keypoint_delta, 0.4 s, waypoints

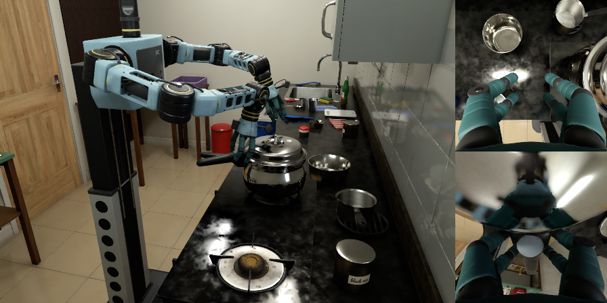R 35 469 1091, -25 97 -5, 26 1 -97, 45, tips 19 -31 130, 19 30 131, -19 24 131, -19 -26 131. L 205 410 1357, 39 92 -11, -27 0 -96, 40, tips 19 28 131, 19 -28 131, -19 -29 131, -19 28 131. Base. Camera 735, 0 38 92, 100 1 0

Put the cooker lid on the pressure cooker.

R498504500508502486500502516t499531490i502452472m502454470r502546473 L499500500499499496502499505t500500500i500499500m500500500r500500499 B500500500
